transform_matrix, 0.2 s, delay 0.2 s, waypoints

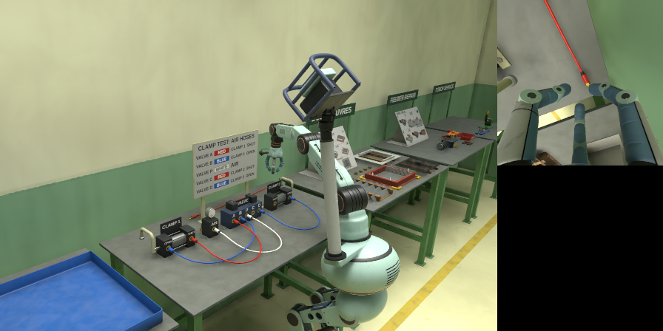R 617 -252 110, 7 -2 -100, 60 -80 5, 33, tips 0 -25 146, 21 12 147, -21 12 147. Base. Camera -880 1529 932, 65 -68 -32, -72 -70 3
matrix: 0.795 0.602 0.068 0.617 0.604 -0.797 -0.015 -0.252 0.045 0.053 -0.998 0.110; gripper: 0.033; thumb: 0.000 -0.025 0.146; index: 0.021 0.012 0.147; middle: -0.021 0.012 0.147
base: 0.000 0.000 0.000

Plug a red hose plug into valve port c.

matrix: 0.842 0.527 0.115 0.639 0.534 -0.844 -0.040 -0.252 0.076 0.095 -0.993 0.068; thumb: 0.000 -0.025 0.147; index: 0.021 0.012 0.146; middle: -0.021 0.012 0.146
base: 0.000 -0.001 0.000
